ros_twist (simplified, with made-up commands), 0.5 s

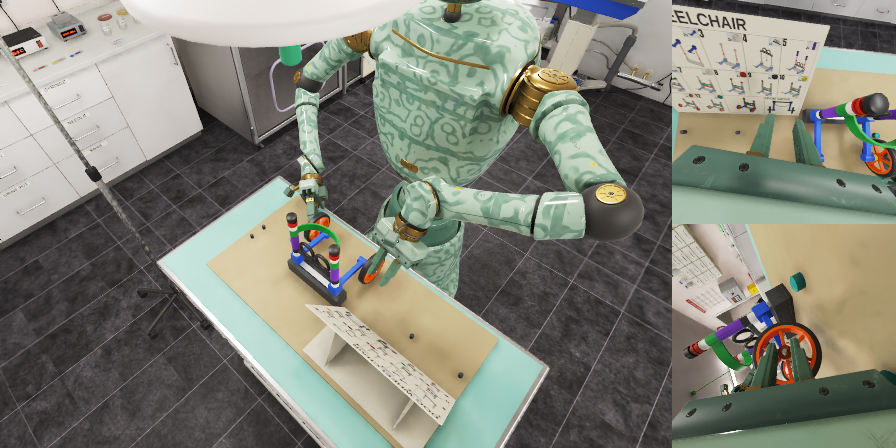R 423 -126 66, 68 70 -22, -31 0 -95, 19. L 499 173 209, 52 -9 -85, -17 -99 0, 27. Base. Camera 878 424 958, -44 -44 -78, -69 73 -2

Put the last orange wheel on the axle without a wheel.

right_twist: {linear: {x: 0.000, y: 0.006, z: 0.000}, angular: {x: 0.00, y: 0.00, z: -0.01}}
right_gripper: {position: 0.029}
left_twist: {linear: {x: 0.000, y: 0.000, z: 0.000}, angular: {x: 0.00, y: 0.00, z: 0.00}}
left_gripper: {position: 0.027}
cmd_vel: {linear: {x: 0.000, y: 0.000}, angular: {z: 0.000}}
